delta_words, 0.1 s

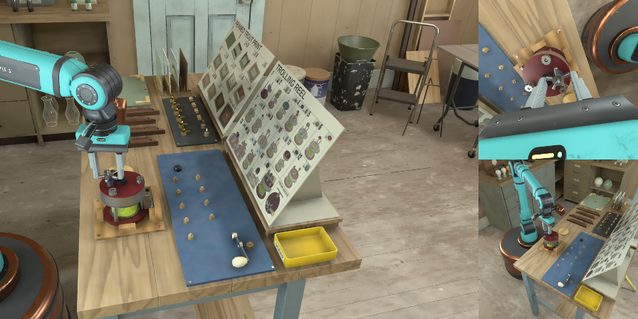R -279 611 855, 0 100 0, -100 0 -3, 46. Camera 742, 3 54 84, 100 -6 0

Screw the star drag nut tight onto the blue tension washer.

R right 0 cw 33 close 10
